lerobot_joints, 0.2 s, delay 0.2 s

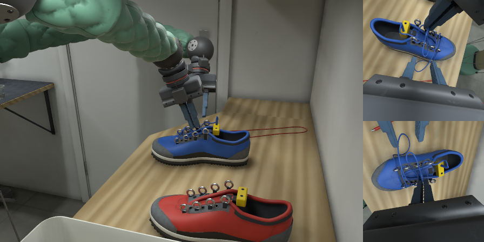R joints 111 7 -113 96 88 -67 -1, 768 192 125, 35 0 -94, 94 1 35, 4. L joints 99 62 -104 104 -58 61 -58, 764 294 116, 1 -58 -82, -100 -1 0, 36. Torso joints 548. Base. Camera 863 -610 467, -15 91 -38, 99 15 -1
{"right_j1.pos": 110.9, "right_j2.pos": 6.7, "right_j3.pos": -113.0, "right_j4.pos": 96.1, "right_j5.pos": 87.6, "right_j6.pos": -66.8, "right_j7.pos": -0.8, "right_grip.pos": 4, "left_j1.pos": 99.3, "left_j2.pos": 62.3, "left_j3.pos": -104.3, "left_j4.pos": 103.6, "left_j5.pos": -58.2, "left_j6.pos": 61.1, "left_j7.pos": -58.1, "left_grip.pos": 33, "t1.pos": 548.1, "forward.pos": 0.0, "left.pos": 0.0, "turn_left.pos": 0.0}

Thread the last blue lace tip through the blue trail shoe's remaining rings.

{"right_j1.pos": 110.4, "right_j2.pos": 7.8, "right_j3.pos": -112.0, "right_j4.pos": 96.3, "right_j5.pos": 88.5, "right_j6.pos": -65.9, "right_j7.pos": -2.0, "right_grip.pos": 0, "left_j1.pos": 100.3, "left_j2.pos": 62.3, "left_j3.pos": -104.7, "left_j4.pos": 104.6, "left_j5.pos": -60.5, "left_j6.pos": 60.8, "left_j7.pos": -56.2, "left_grip.pos": 13, "t1.pos": 548.2, "forward.pos": 0.0, "left.pos": 0.0, "turn_left.pos": 0.0}
